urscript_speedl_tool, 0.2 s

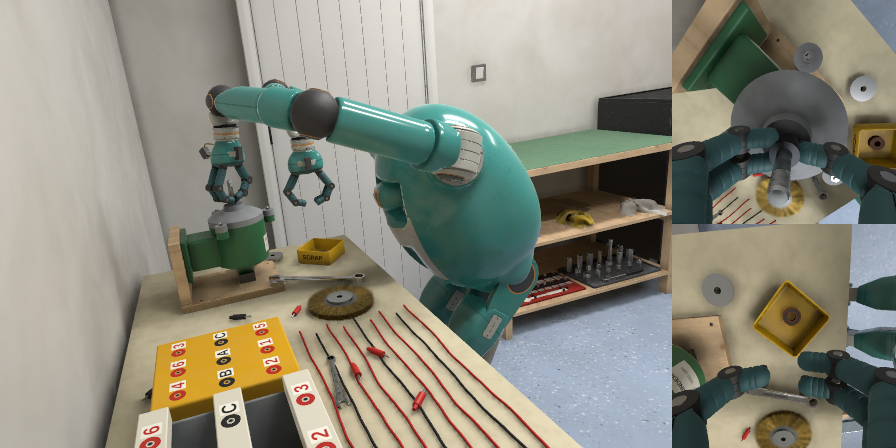R -103 322 1241, 0 100 1, 97 -1 26, 22, tips 0 -20 130, 12 19 131, -12 19 131. L -281 265 1133, -7 100 -5, 53 9 84, 14, tips 0 18 129, 12 -13 131, -12 -13 131. Base. Camera 1282, -3 29 96, 99 12 0

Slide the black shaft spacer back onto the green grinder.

speedl(in_tool([0.000, 0.000, 0.000, 0.00, 0.00, 0.00]), a=5) # right
rq_move(209) # right
set_thumb([0.000, 0.000, 0.000]) # right
set_index([0.000, 0.000, 0.000]) # right
set_middle([0.000, 0.000, 0.000]) # right
speedl(in_tool([0.000, 0.000, 0.000, 0.00, 0.00, 0.00]), a=5) # left
rq_move(223) # left
set_thumb([0.000, 0.025, 0.005]) # left
set_index([0.000, -0.028, 0.012]) # left
set_middle([0.000, -0.028, 0.013]) # left
set_base([0.000, 0.000, 0.00])
